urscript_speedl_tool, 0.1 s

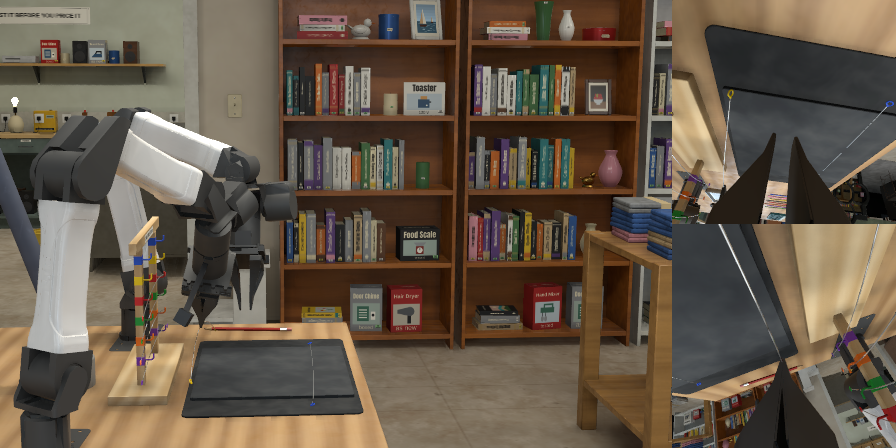R -223 390 1557, -15 78 61, -98 -17 -2, 0. L -166 398 1719, 2 90 -44, 100 0 3, 16. Camera 1303, 0 14 99, 100 0 0

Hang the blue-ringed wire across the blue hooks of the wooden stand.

speedl(in_tool([-0.102, 0.111, -0.145, -0.53, 0.25, 0.47]), a=5) # right
rq_move(255) # right
speedl(in_tool([0.026, 0.235, 0.055, 0.00, 0.00, 0.00]), a=5) # left
rq_move(201) # left
